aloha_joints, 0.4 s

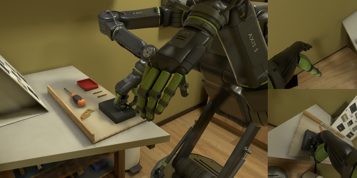R joints 85 32 -108 125 -140 90 -66, 415 -99 32, -1 0 -100, 97 -25 -1, 5, tips 17 33 106, 19 61 108, 7 44 72, -10 41 63, -22 40 56. L joints 63 22 -18 98 31 -115 22, 558 226 265, 0 0 -100, -100 0 0, 96, tips 15 12 123, 21 -106 124, 4 -106 125, -13 -107 122, -28 -104 102. Torso joints 399. Base. Camera 833 482 470, -55 -71 -44, -80 60 2
[1.103, 0.389, -0.320, 1.714, 0.535, -2.012, 0.388, 1.00, 0.015, 0.012, 0.123, 0.021, -0.106, 0.124, 0.004, -0.106, 0.125, -0.013, -0.107, 0.122, -0.028, -0.104, 0.102, 1.485, 0.561, -1.884, 2.178, -2.435, 1.564, -1.152, 0.05, 0.017, 0.033, 0.106, 0.019, 0.061, 0.108, 0.007, 0.044, 0.072, -0.010, 0.041, 0.063, -0.022, 0.040, 0.056, 0.399, 0.000, 0.000, 0.000]

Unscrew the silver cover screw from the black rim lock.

[1.107, 0.388, -0.320, 1.713, 0.536, -2.016, 0.388, 1.00, 0.015, 0.012, 0.123, 0.021, -0.106, 0.124, 0.004, -0.106, 0.125, -0.013, -0.107, 0.122, -0.028, -0.104, 0.102, 1.545, 0.342, -1.911, 2.003, -2.098, 1.805, -0.600, 0.05, 0.018, 0.033, 0.106, 0.018, 0.061, 0.108, 0.007, 0.044, 0.073, -0.010, 0.041, 0.065, -0.022, 0.040, 0.059, 0.397, 0.000, 0.000, 0.000]
